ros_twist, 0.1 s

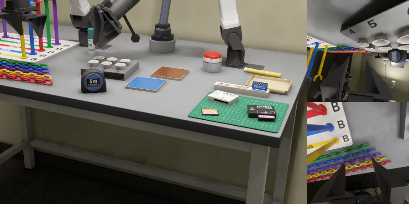R 398 -300 120, 6 0 -100, 1 100 0, 75. L 303 -103 88, 64 -49 -59, 63 78 3, 46. Camera 1584 646 483, -85 -37 -38, -40 92 2

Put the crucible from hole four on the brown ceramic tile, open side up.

right_twist: {linear: {x: 0.000, y: 0.000, z: 0.000}, angular: {x: 0.00, y: 0.00, z: 0.00}}
right_gripper: {position: 0.075}
left_twist: {linear: {x: 0.021, y: 0.025, z: -0.100}, angular: {x: -0.01, y: 0.16, z: -0.01}}
left_gripper: {position: 0.046}
